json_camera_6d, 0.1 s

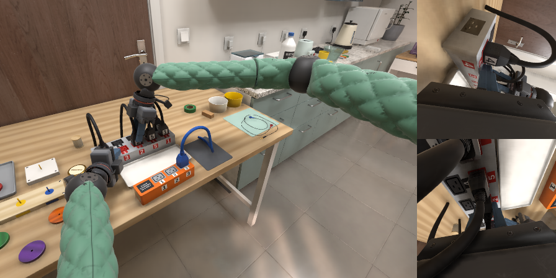R -253 -10 733, -30 88 37, 64 47 -61, 25. L -304 44 687, -7 -39 92, 3 -92 -39, 0. Camera 511, 4 -81 -59
{"right": {"position": [-0.253, -0.010, 0.733], "rotation": [0.710, -0.056, 0.702, 0.637, 0.474, -0.607], "gripper": 0.025}, "left": {"position": [-0.304, 0.044, 0.687], "rotation": [-0.997, 0.002, -0.072, 0.026, -0.922, -0.386], "gripper": 0.000}}

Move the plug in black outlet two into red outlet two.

{"right": {"position": [-0.253, -0.011, 0.734], "rotation": [0.712, -0.056, 0.700, 0.637, 0.473, -0.609], "gripper": 0.012}, "left": {"position": [-0.305, 0.059, 0.702], "rotation": [-0.998, -0.001, -0.068, 0.024, -0.940, -0.340], "gripper": 0.000}}
